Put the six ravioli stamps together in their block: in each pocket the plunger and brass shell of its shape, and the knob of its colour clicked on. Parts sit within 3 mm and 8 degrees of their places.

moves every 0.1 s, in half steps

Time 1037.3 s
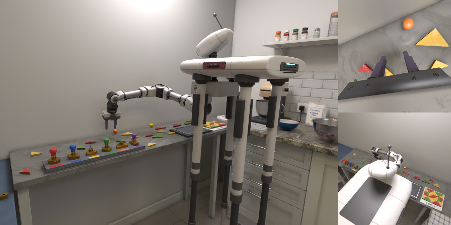C511 R401599601484595526585500553048e487534634

R504518607509498505500
R504518596507498504500
R502518575505498504500
R501518549
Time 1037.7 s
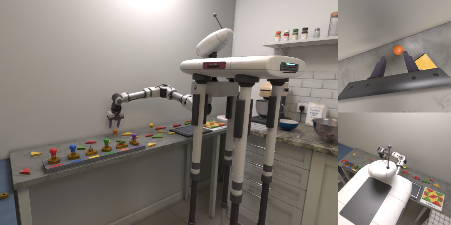C511 R402602621480593530584500554048e494535641

R502512526502500501500
R501506511
R501502503502500501500
R500500500
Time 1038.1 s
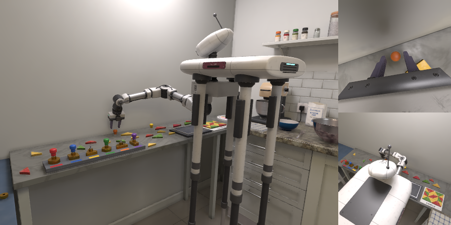C511 R402604624480593531584500554048e495536642

hold
hold
hold
R500514500
R499528502
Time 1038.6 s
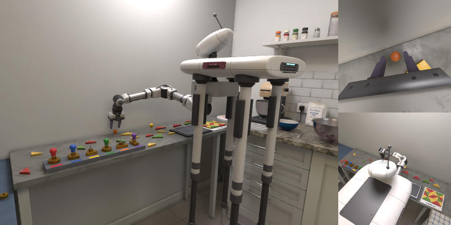C511 R402605624480593532584500554048e495536642

R499538502
R500534500500500500460
R501522498500500500460
R500510500500500500460
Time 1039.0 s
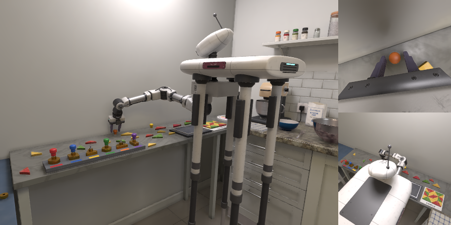C511 R402611624480593532584500554048e494539643

hold
R500502500500500500460
R500502500500500500468
hold
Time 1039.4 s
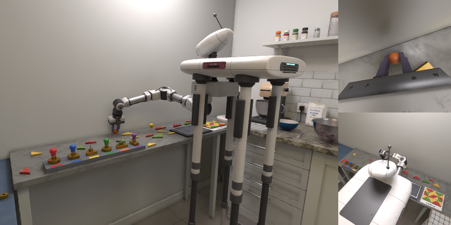C511 R402611624480593532584500554028e494540643

hold
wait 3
R501482496
R503462491
R511444466
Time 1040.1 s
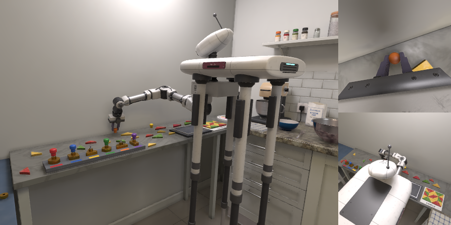C511 R402607623480593532584500554028e495538642

R522442440
R531452413e494472485
R536466400
R538480393
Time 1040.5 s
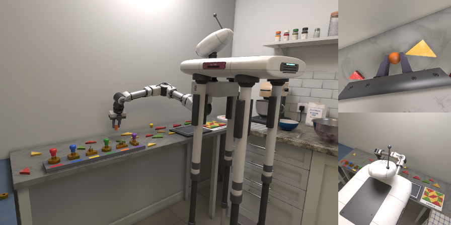C511 R409598606479593532584500554028e494532640

R538484393
R538488394
R538488394
R538488393
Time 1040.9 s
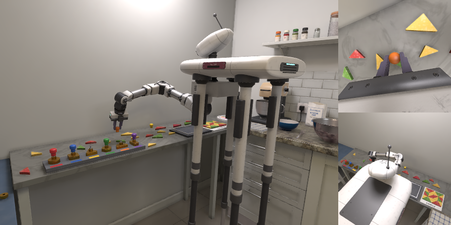C511 R416596584479593532584500554028e489528633

R538486393
R538486393
R538488394
R538488393
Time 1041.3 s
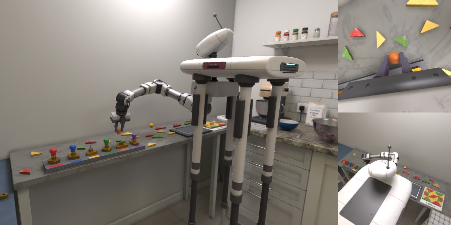C511 R424593563479593532584500554028e482526623

R538488394
R533490401
R529494415
R520500439
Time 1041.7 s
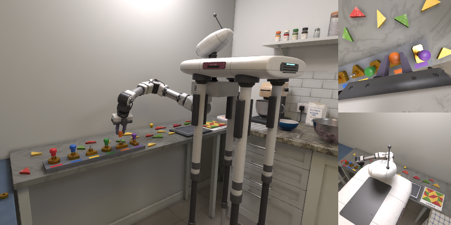C511 R429591546479593532584500554028e476525610

R515506463
R508508484
R502506494
hold
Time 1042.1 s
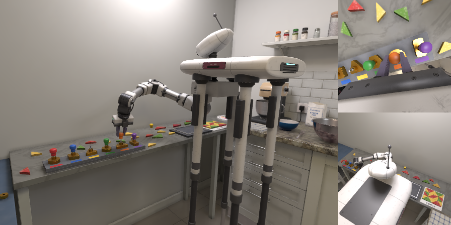C511 R431592541479593532584500554028e474525606

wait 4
R500504500
R500508500
R502512501
R502514501
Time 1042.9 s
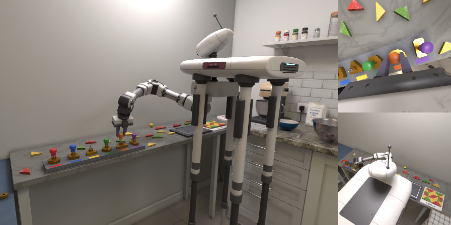C511 R431594541479593532584500554028e474526606

R500518500
R500520500
hold
R501504498
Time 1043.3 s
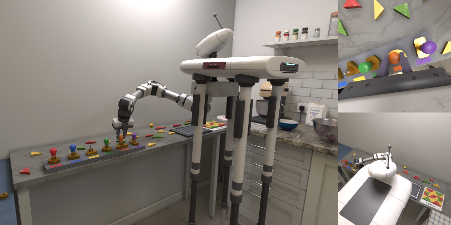C511 R431597541480593532584500554028e473527606

hold
hold
hold
R498516499
R498528499
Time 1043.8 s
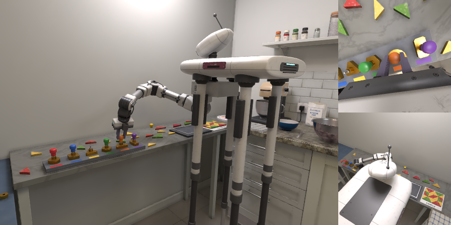C511 R431597541479593532584500554028e473527606

R500536500
R500542500
R499544502
hold
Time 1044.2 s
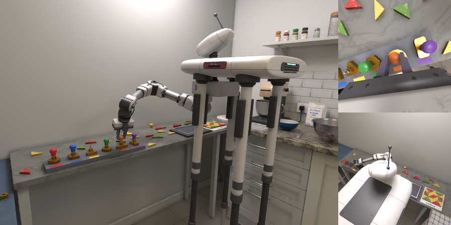C511 R431597541478592533584501554028e473527605

hold
R499524502
R499506502495500496520
R499502502
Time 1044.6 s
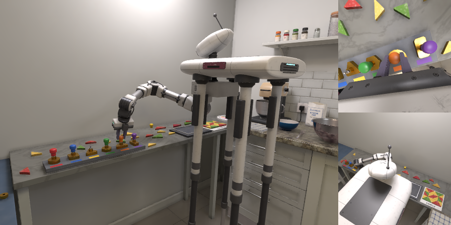C511 R431597541479592532584501554028e473527606

R500500500
hold
hold
hold
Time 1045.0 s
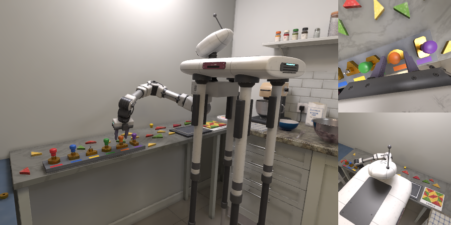C511 R431597541479593531584501554048e473527606

R500496500
R500478500
R499456504
R503438516500498500500e516476516
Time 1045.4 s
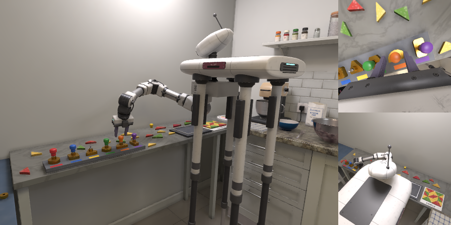C511 R431591541479593531584501554048e474525607

R509434537
R518452572499498497500
R526478599499498497500
R529502615499498497500
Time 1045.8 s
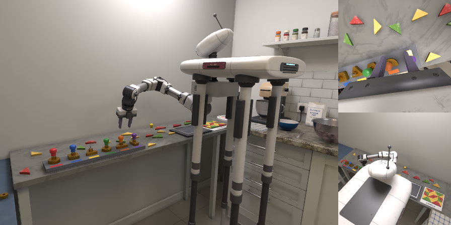C511 R435583556480593530583500555048e482521619

R531514616498496499500
R531520616499496497500
R531520616497496497500
R530520618
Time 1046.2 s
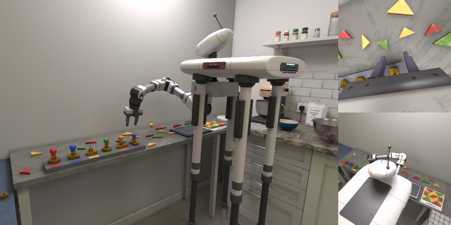C511 R441587576480594528582500557048e497522638

R530520618498498499500
R530518618498496499500
R529518615
R528520617499498497500
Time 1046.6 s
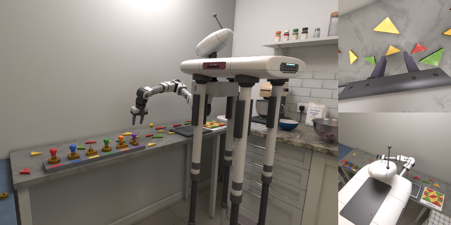C511 R447590600480595526581501559048e517526653

R531520616499498497500
R530520618499496497500
R530520618499496497500
R530520618499498497500e593530525
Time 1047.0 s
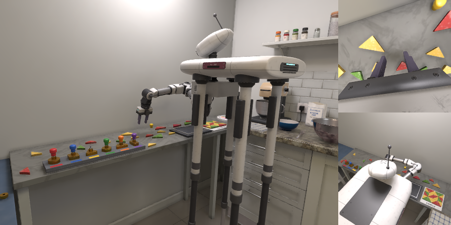C511 R453594623481595524579500561048e537531662

R531518616499498497500e589532519
R531518616497496497500
R528520617
R528520617498498499500
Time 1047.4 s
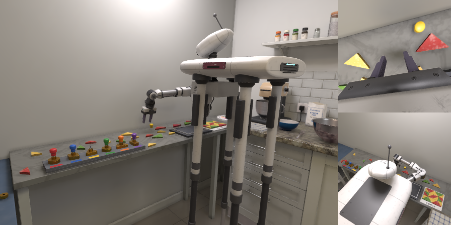C511 R460599650483596521578500563048e554537665

R529520615498498499500
R527520608499496497500
R525522595
R517520569
